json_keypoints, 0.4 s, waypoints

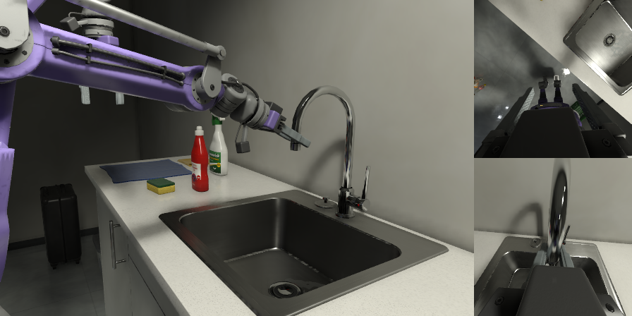R 548 -519 1136, 62 -62 -47, -71 -71 0, 23. L 407 -70 1237, 0 0 -100, 0 -100 0, 80. Camera -303 -576 1263, 95 24 -20, 25 -97 0
{"right": {"points": [472.6, -443.6, 1192.0, 562.7, -503.3, 1135.7, 532.4, -533.7, 1135.7]}, "left": {"points": [407.3, -70.1, 1357.1, 407.4, -120.2, 1237.1, 407.3, -20.2, 1237.0]}}

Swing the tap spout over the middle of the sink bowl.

{"right": {"points": [472.8, -444.1, 1192.0, 573.0, -493.4, 1135.7, 523.9, -543.3, 1135.7]}, "left": {"points": [407.5, -70.2, 1357.0, 407.5, -120.2, 1237.0, 407.4, -20.2, 1237.0]}}
